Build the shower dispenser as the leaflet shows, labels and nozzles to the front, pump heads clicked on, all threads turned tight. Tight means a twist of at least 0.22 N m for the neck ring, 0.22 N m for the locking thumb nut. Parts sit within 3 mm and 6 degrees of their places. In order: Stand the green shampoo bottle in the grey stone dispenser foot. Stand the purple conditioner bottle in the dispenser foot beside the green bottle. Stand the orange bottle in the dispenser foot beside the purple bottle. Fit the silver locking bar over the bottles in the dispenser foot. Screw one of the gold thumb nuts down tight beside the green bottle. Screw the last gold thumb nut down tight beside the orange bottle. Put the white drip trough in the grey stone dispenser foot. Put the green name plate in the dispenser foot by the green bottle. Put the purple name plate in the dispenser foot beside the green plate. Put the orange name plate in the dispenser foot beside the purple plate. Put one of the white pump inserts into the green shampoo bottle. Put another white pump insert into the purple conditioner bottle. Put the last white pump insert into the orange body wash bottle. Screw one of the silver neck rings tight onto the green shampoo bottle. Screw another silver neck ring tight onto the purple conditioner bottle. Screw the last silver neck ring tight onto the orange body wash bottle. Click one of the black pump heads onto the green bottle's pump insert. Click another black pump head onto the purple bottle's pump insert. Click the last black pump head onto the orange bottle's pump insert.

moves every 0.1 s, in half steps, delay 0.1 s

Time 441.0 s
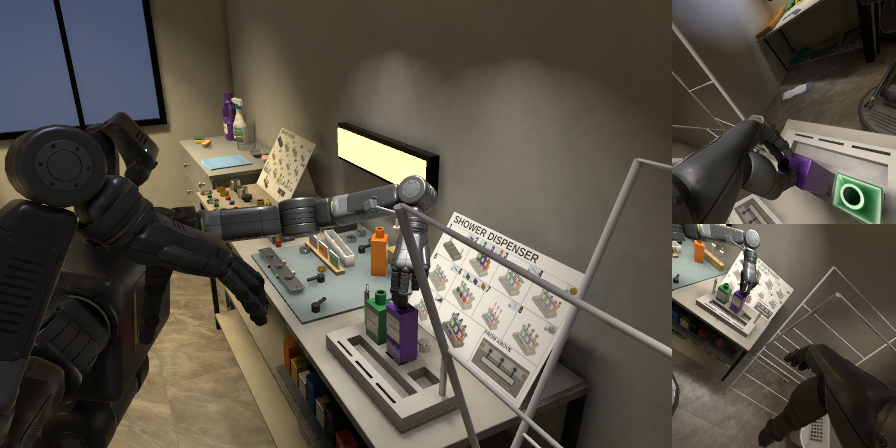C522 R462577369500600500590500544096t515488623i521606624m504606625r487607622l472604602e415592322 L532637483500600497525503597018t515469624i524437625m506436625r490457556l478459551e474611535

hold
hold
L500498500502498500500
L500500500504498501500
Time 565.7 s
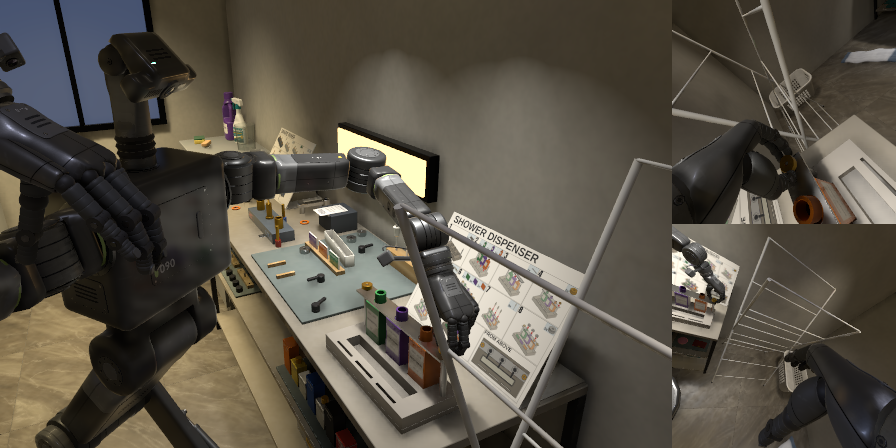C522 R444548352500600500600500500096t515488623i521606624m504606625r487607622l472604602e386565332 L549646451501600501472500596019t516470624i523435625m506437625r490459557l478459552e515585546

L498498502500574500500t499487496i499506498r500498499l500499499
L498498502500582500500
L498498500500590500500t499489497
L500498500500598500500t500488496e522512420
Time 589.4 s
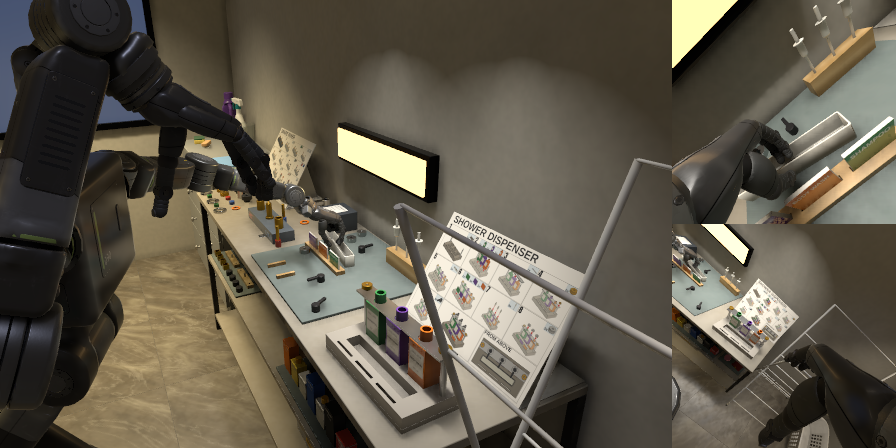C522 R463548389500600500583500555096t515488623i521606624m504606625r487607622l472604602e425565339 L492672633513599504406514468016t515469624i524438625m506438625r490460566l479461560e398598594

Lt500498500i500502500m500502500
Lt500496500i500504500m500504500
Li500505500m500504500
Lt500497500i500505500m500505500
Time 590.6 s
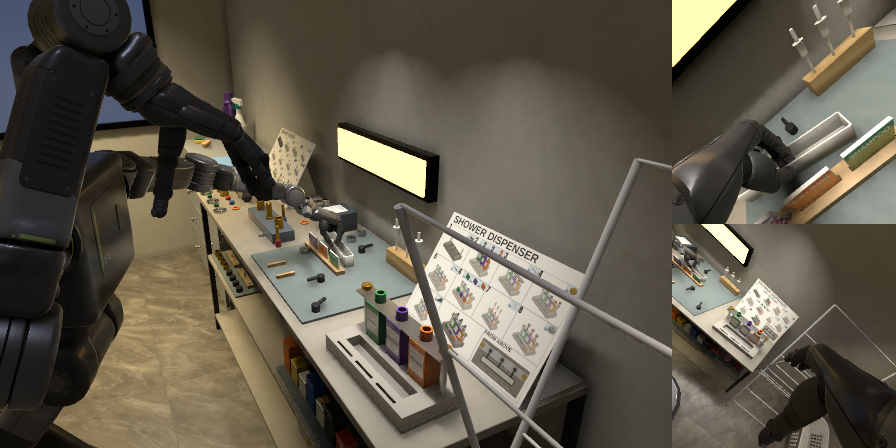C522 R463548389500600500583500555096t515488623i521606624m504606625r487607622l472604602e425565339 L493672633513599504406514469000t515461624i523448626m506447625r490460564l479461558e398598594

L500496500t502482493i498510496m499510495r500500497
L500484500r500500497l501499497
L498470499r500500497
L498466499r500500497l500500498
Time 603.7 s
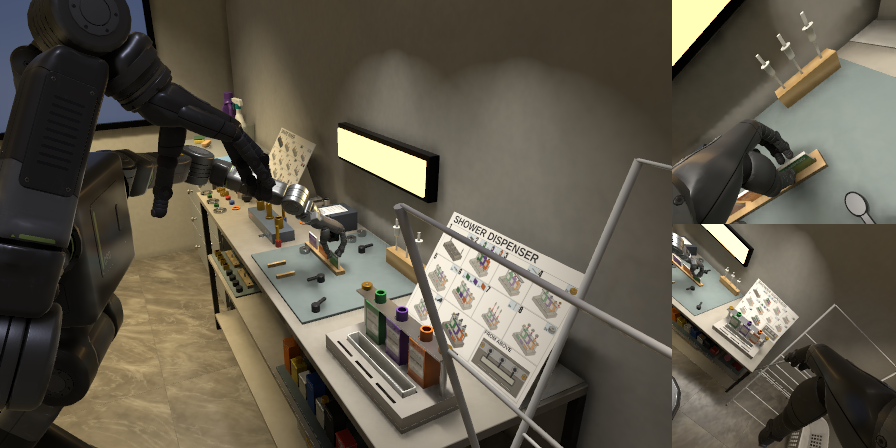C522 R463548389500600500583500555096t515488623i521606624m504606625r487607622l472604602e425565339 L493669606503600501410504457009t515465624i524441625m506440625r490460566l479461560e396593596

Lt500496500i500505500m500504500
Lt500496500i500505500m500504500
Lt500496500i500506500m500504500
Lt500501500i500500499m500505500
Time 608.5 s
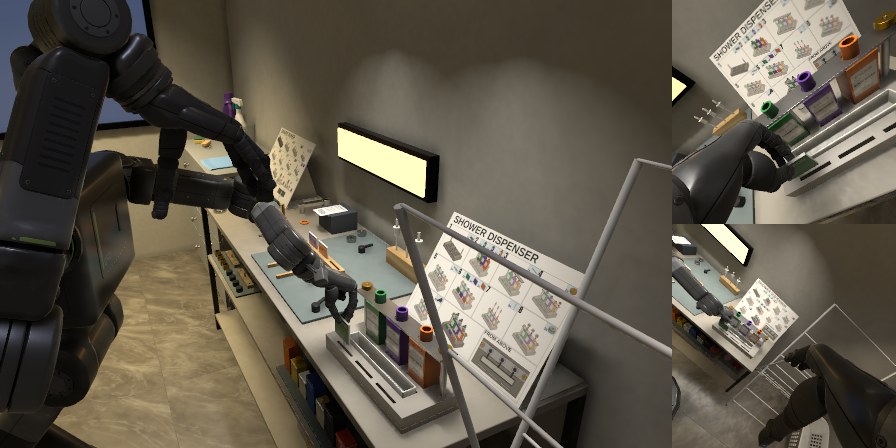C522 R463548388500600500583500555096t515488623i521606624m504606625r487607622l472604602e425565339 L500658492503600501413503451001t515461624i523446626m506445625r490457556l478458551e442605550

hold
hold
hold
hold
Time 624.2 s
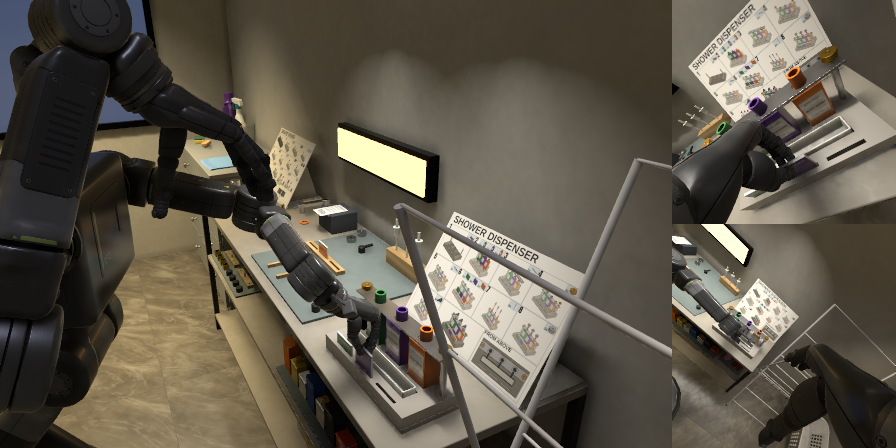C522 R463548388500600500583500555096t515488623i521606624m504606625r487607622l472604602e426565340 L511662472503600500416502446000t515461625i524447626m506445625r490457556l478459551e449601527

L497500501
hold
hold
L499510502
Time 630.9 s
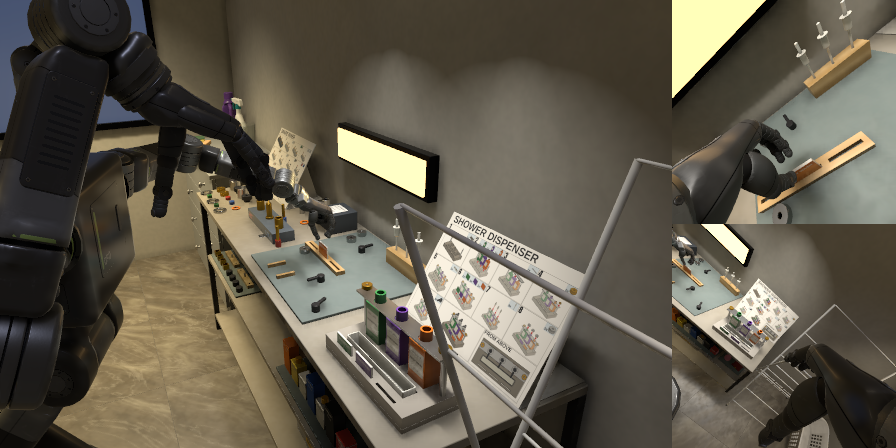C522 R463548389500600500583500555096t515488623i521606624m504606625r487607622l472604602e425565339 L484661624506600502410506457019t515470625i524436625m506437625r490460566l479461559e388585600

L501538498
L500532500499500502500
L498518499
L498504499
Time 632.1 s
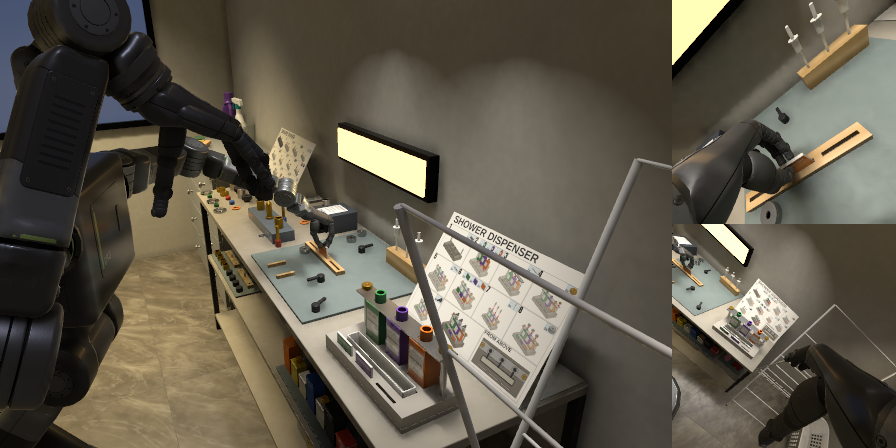C522 R463548389500600500583500555096t515488623i521606624m504606625r487607622l472604602e425565339 L484669624503600501410504457004t515463625i524443625m507445626r490460566l479461559e391587599

Lt500501500i500504500m500500499
Li500505500m500500499
Lt500496499i499500500m500502499
Lt501489497i499500499m499505499r500499499l500500499
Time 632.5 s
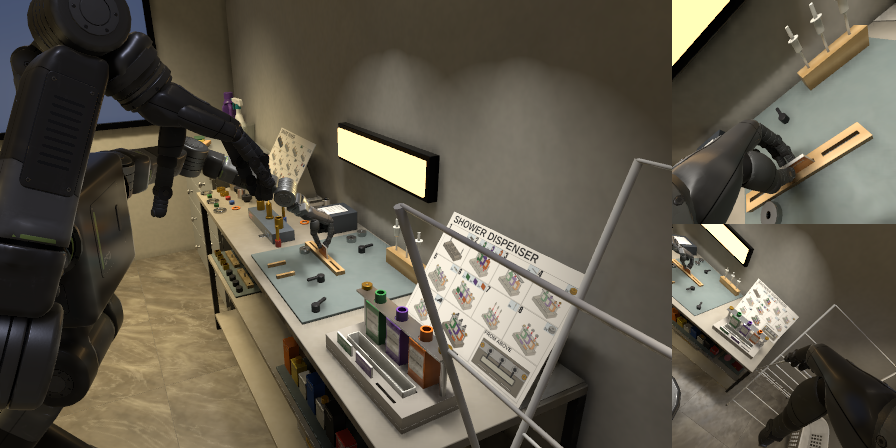C522 R463548389500600500583500555096t515488623i521606624m504606625r487607622l472604602e425565339 L484669624503600501410504457003t515464625i524446626m507446625r490460566l479461559e391587599

Lt501485496i499502498m499506498r500500497l500500497
L498496499t501486496i499505498m499507497l501500497
L498482499i499506498r500500497
L500468500m500508496r500500497l501499498
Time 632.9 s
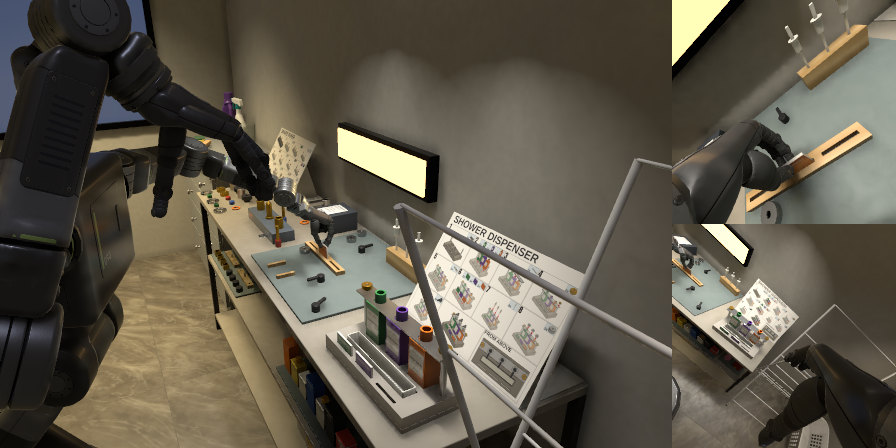C522 R463548389500600500583500555096t515488623i521606624m504606625r487607622l472604602e425565339 L484668624503600501410504457001t515461625i523445625m506446626r490460562l479461557e390587599

L500462500r500500497l500500498
L501466498r500500497l500500498
L501478498r500500497l500500498
hold
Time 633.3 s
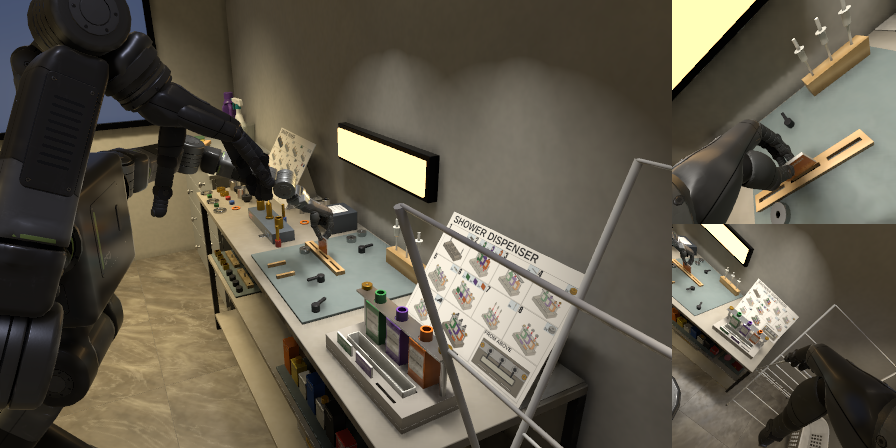C522 R463548389500600500583500555096t515488623i521606624m504606625r487607622l472604602e425565339 L484661624503600501410504457000t515461625i524445625m507446626r491460559l479460554e389585600

Lr500499498l500499498
hold
L498498495
L493494474i499505498r499499499l500499499
L489490446500498500500
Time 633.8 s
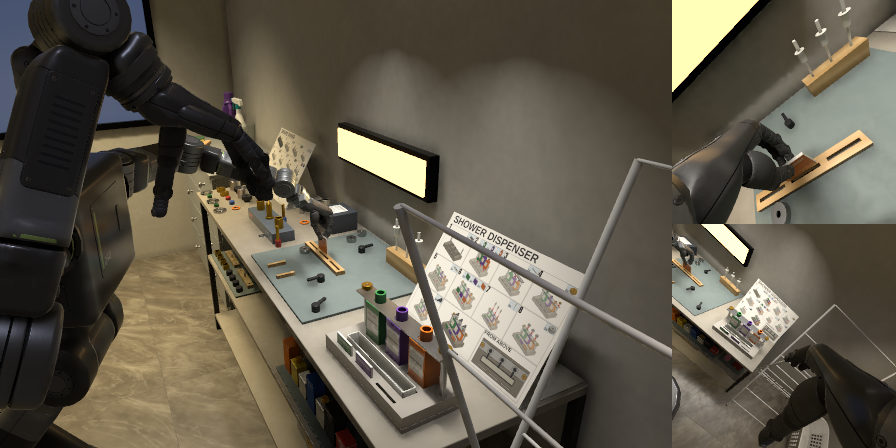C522 R463548389500600500583500555096t515488623i521606624m504606625r487607622l472604602e425565339 L483661622503600501410503457000t515461625i524445625m507446626r490459557l478459552e387585600

L487486419500496500500
L483484401499494502500r500498499
L483482392499492502500
L481484396e497490501
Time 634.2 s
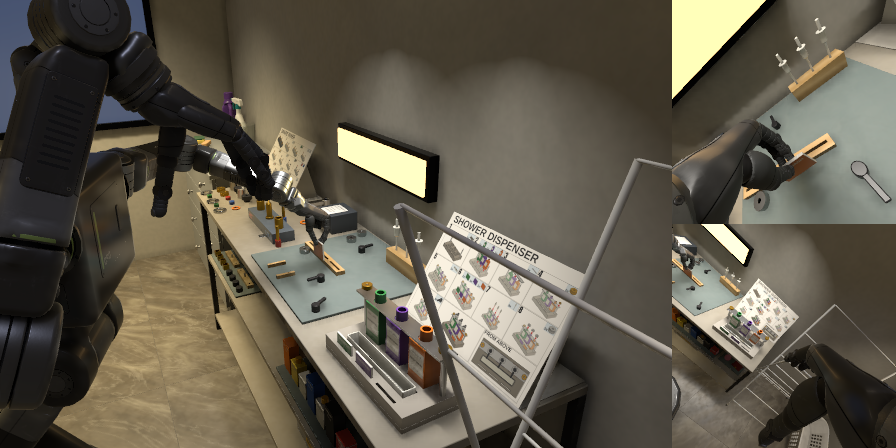C522 R463548389500600500583500555096t515488623i521606624m504606625r487607622l472604602e425565339 L480658602503600502412503453000t515461625i524445625m507446626r490457556l478458551e383584601

L484488416500496500500e500494500
L489490440500496500500e504498500
L495496468
hold
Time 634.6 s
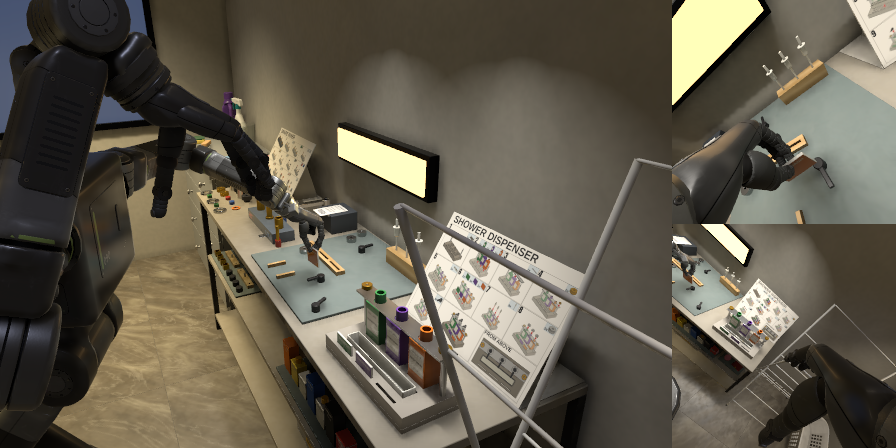C522 R463548389500600500583500555096t515488623i521606624m504606625r487607622l472604602e425566339 L478656589503600502413504451000t515461625i524445625m507446626r490457556l478458551e384583601

L500498500
hold
hold
hold
B503502496
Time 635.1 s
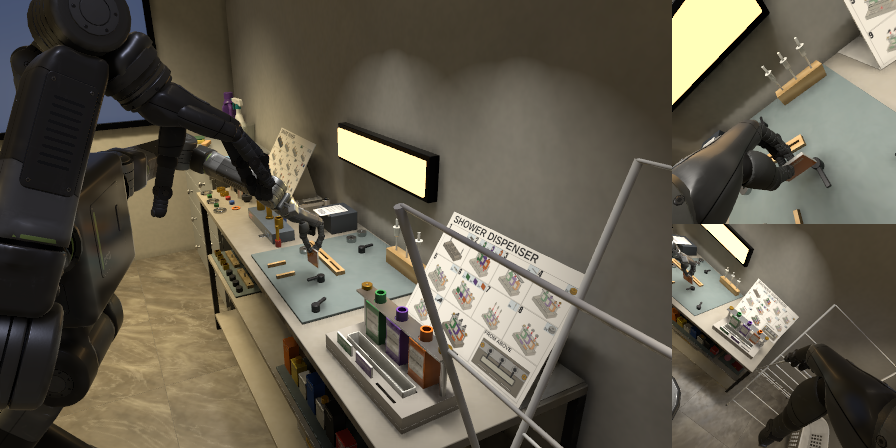C522 R463548389500600500583500555096t515488623i521606624m504606625r487607622l472604602e425565339 L478656589503600502413503451000t515461625i524445625m507446626r490457556l478458551e384583601

B510509483
B520517466
B529524450
Lt501488496m499509496 B535529441
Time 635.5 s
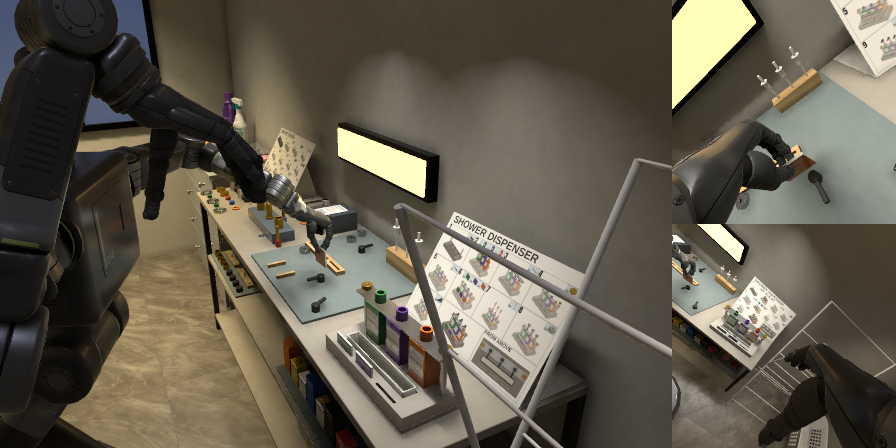C522 R461547387501600501587499549096t515488623i521606624m504606625r487607622l472604602e421565343 L491655586504600502410504457000t515461625i524445625m507446626r490457556l478458551e404583606

B538531437
B538530437
B534527443
B525521456
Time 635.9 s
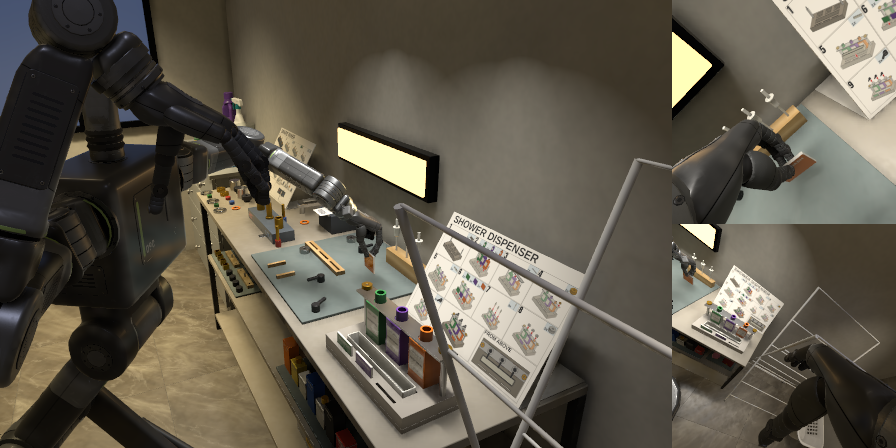C522 R462547388500600500595500532096t515488623i521606624m504606625r487607622l472604602e412565350 L528657577503600501403503475000t515461625i524445625m507446626r490457556l478458551e445583612

B516514472
B506505489
hold
hold
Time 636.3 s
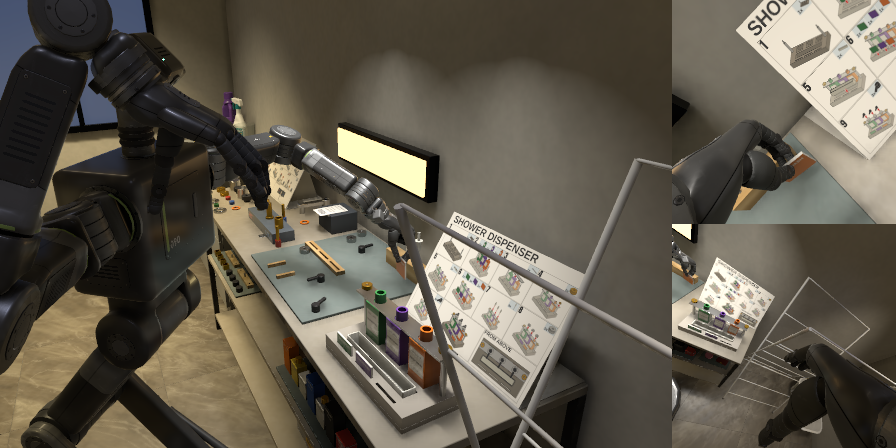C522 R462548387500600500597500525096t515488623i521606624m504606625r487607622l472604602e409566352 L541657571503600501402503482000t515461625i524445625m507446626r490457556l478458551e455583613

hold
hold
hold
hold
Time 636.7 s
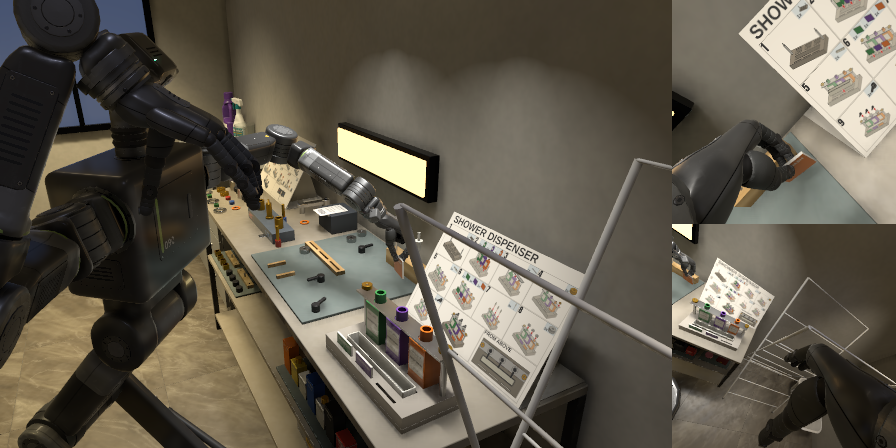C522 R461548386500600500597500525096t515488623i521606624m504606625r487607622l472604602e410565352 L540656571503600501402503482000t515461625i524445625m507446626r490457556l478458551e455583613

hold
hold
L498472494
L497448482t500488496i499504499m498509495
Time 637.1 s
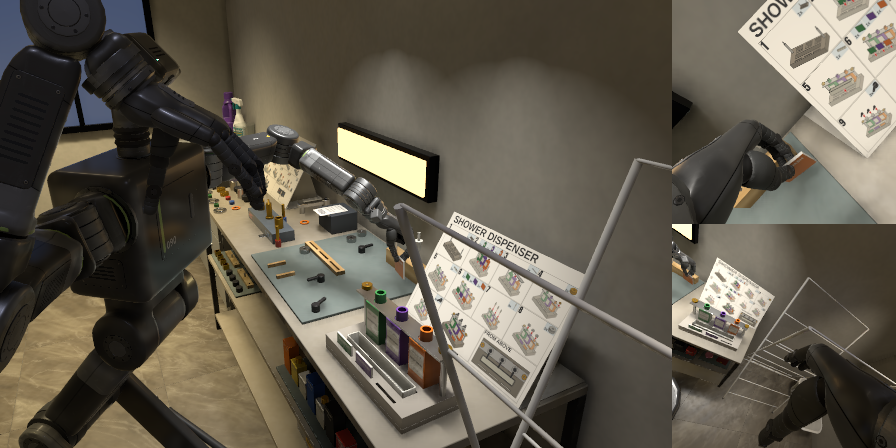C522 R461548387500600500597500525096t515488623i521606624m504606625r487607622l472604602e410565352 L540656571503600501402503482000t515461625i524445625m507446626r490457556l478458551e455583613

L492436454500496500500
L487440425500494500500
L486448407500494500500
L485454401502494502500
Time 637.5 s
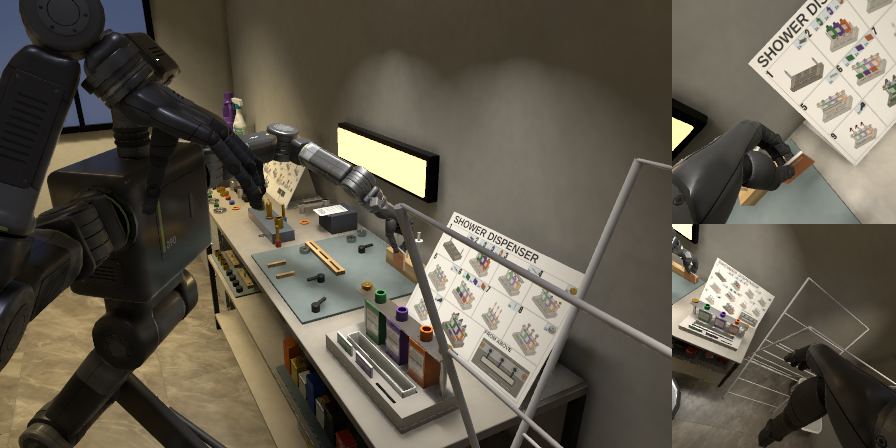C522 R461548387500600500597500525096t515488623i521606624m504606625r487607622l472604602e410565352 L538643559504600501402504479000t515461625i524444626m506447625r490457556l478458551e460581610

L485458399502492502500e564490455
L483458397500492500500e569482445
L483460395500492500500
L483464397500494502500
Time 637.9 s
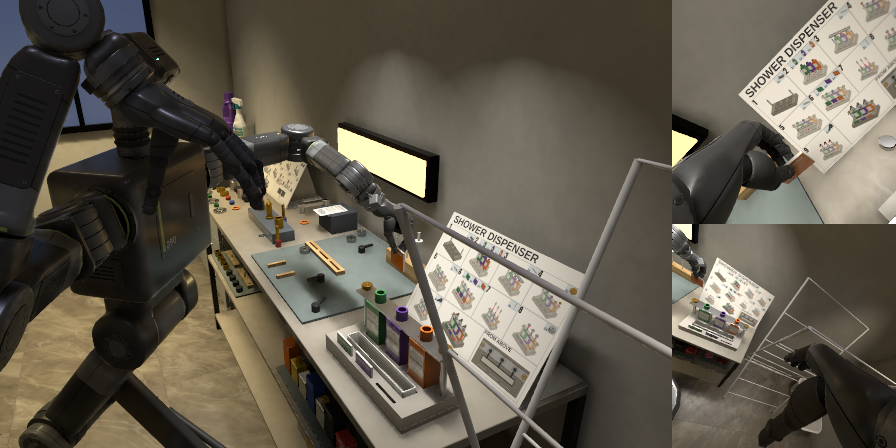C522 R461548386500600500597500525096t515488623i521606624m504606625r487607622l472604602e410566352 L535635538503600501404503473000t515461625i524444626m506447625r490457556l478458551e474579599

L483466395500494502500t499488496i499505498m500508496
L483474397500492502500
L483478393500492500500e563488403
L481484393500492500500e555488400
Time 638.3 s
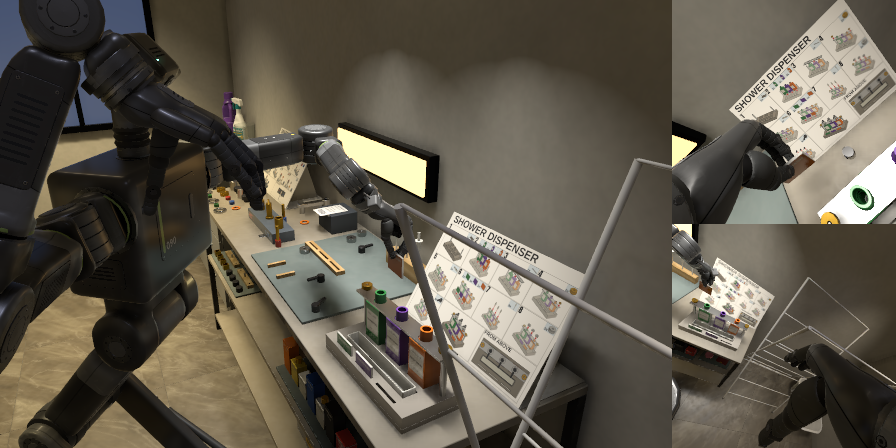C522 R461548386500600500597500525096t515488623i521606624m504606625r487607622l472604602e410566352 L531629515502600502405503468000t515461625i523445625m506447625r490457556l478458551e488577581

L481490393502492500500e549494392
L481496393500492500500e541502386
L481502393500492502500e531500387
L483504395500494500500e521482387
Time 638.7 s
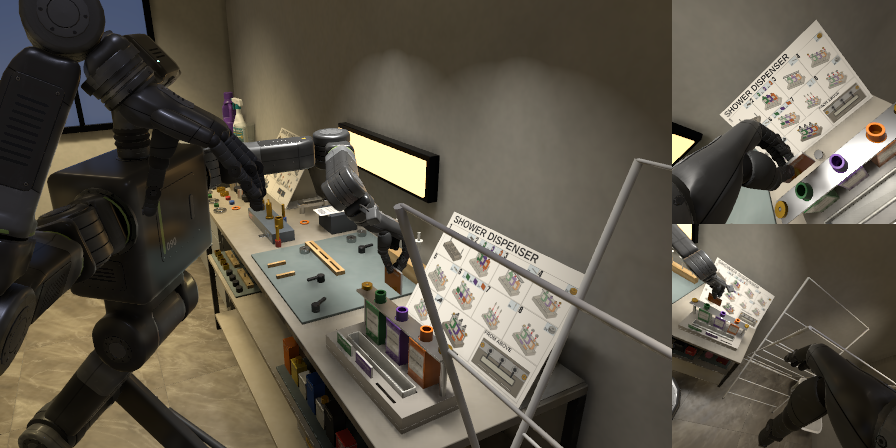C522 R461548386500600500597500525096t515488623i521606624m504606625r487607622l472604602e410566352 L528627492502600502407503462000t515461625i523445625m506447625r490457556l478458551e497576558

L481510395500494500500e512468380
L481514395500492500500e503476384
L481520397500492500500e495496384
L482536405500494500500e491524395
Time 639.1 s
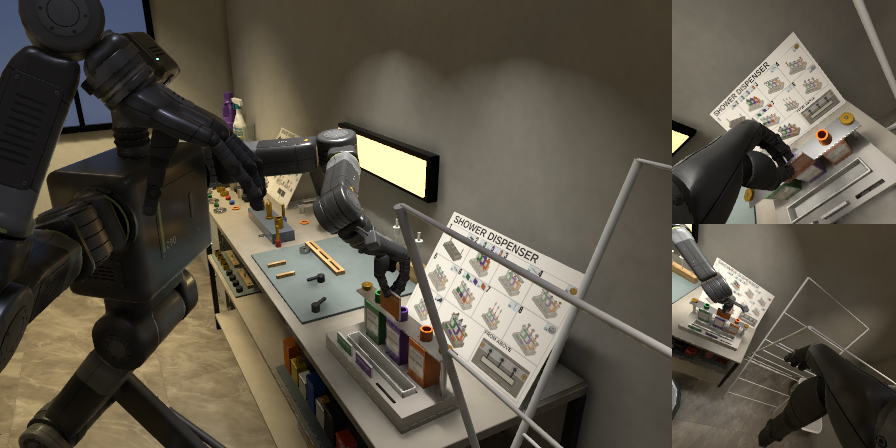C522 R461548386500600500597500525096t515488623i521606624m504606625r487607622l472604602e410565352 L524630469501600503410503457000t515461625i523445625m506447625r490457556l478458551e498572532

L486556421498494500500e486538411
L489582443e485552429
L495592470498498498500
L496598490e489580479
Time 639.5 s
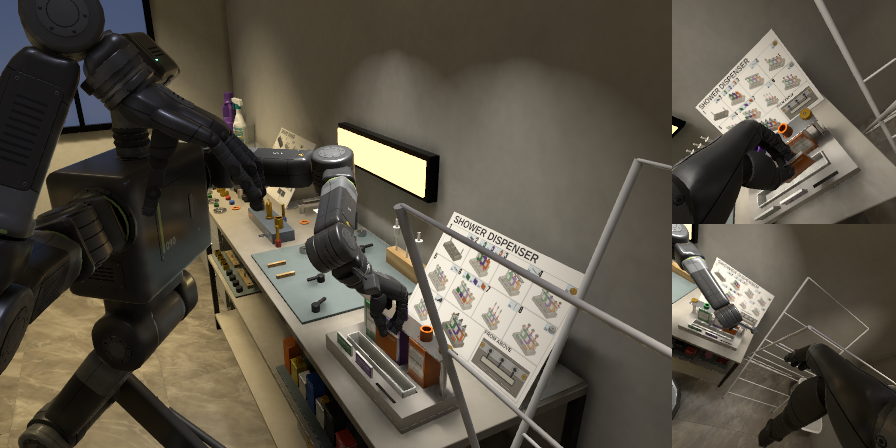C522 R461548386500600500597500525096t515488623i521606624m504606625r487607622l472604602e410565352 L521644453501600503411502454000t515461625i523445625m506447625r490457556l478458551e495583517

L498580500e490578496
L498560504t498489496e490564498
L498530504e492538500
hold
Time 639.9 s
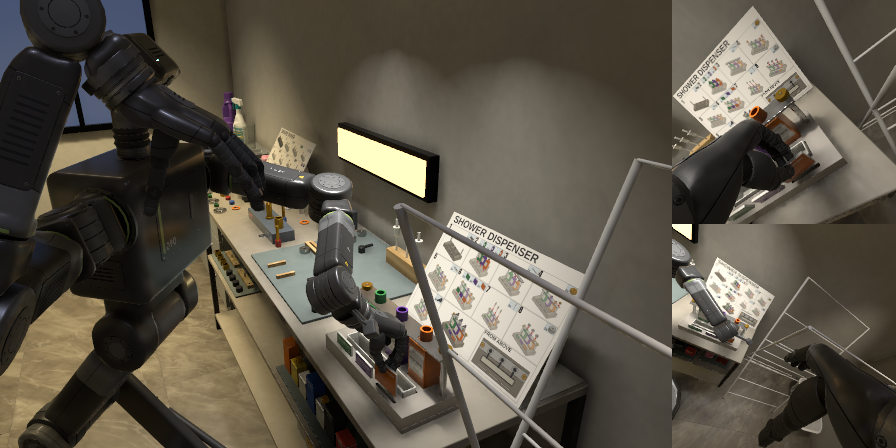C522 R461548386500600500597500525096t515488623i521606624m504606625r487607622l472604602e410565352 L521660453501600503411502454001t514461625i523445625m506447625r490457556l478458551e493596517

hold
hold
L500498502
hold
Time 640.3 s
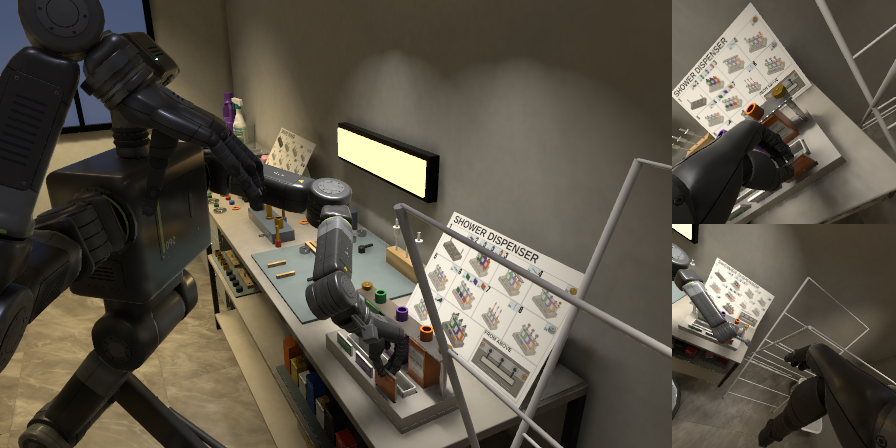C522 R461548386500600500597500525096t515488623i521606624m504606625r487607622l472604602e410565352 L521660452501600503411503454001t514461625i523445625m506447625r490457556l478458551e493596517

hold
L498498502498504500500
L498498502498506502500
L500498504498506502500
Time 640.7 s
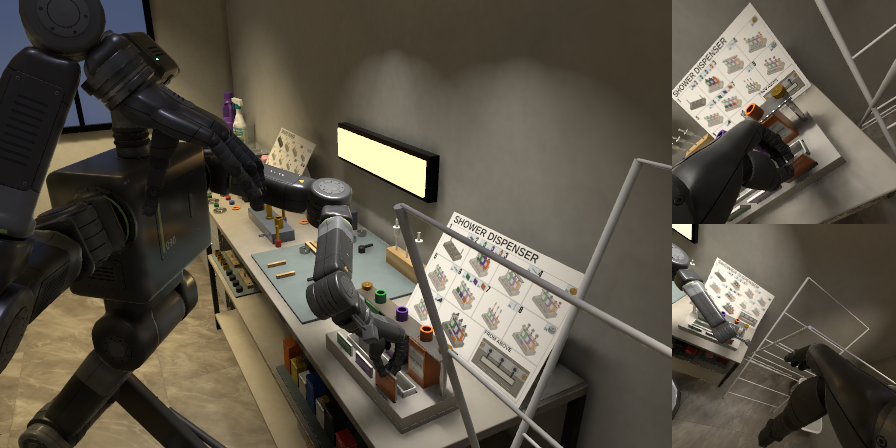C522 R461548386500600500597500525096t515488623i521606624m504606625r487607622l472604602e410565352 L521661452501600502410502455001t514461625i523445625m506447625r490457556l478458551e493596518

L500498504498506502500
L500498502496506500500
L500500500496506500500
L500500502498506502500
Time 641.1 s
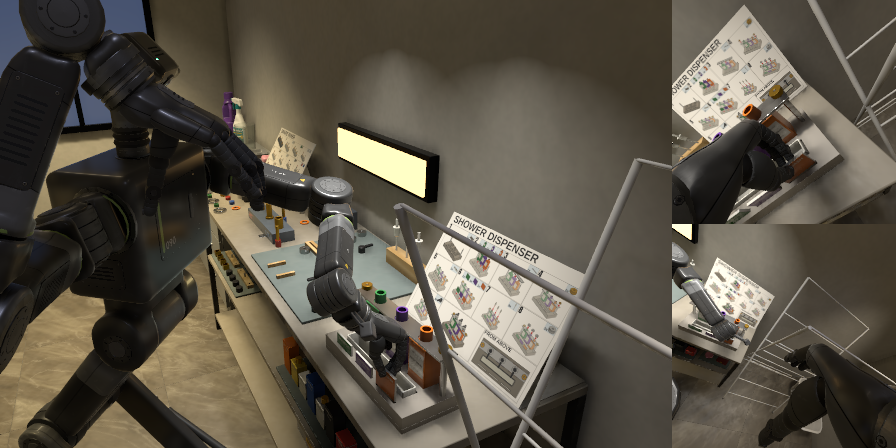C522 R461548386500600500597500525096t515488623i521606624m504606625r487607622l472604602e410565352 L521661452501600500409501459001t514461625i523445625m506447625r490457556l478458551e494596520

L498504504498504502500
L498508502498502500500
L498508502
hold
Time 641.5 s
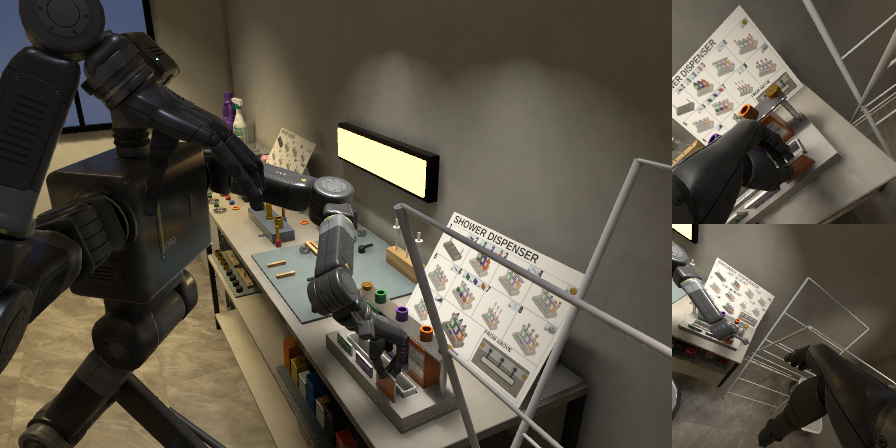C522 R461548386500600500597500525096t515488623i521606624m504606625r487607622l472604602e410565352 L521662452500600499408500462000t514462625i523445625m506447625r490457556l478458551e494597521

hold
hold
L500494500
L500486500
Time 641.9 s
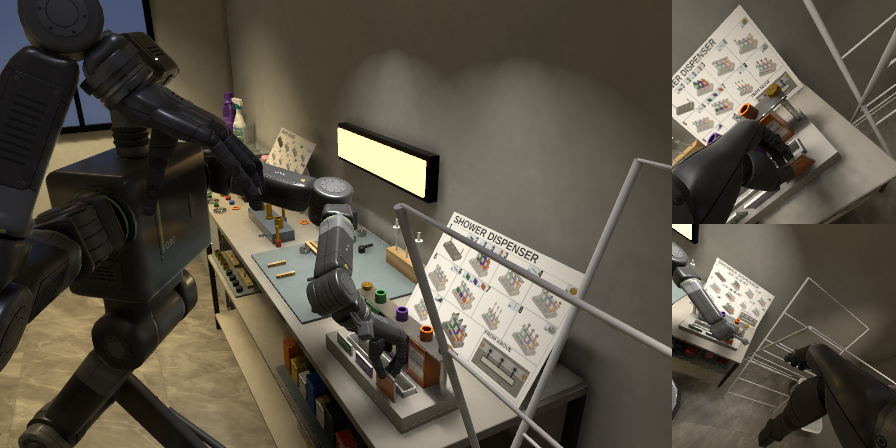C522 R461548386500600500597500525096t515488623i521606624m504606625r487607622l472604602e410565352 L521662452500600499408499462001t514462625i523445625m506447625r490457556l478458551e494596521

L500488502
hold
hold
Lt500488496m499508495
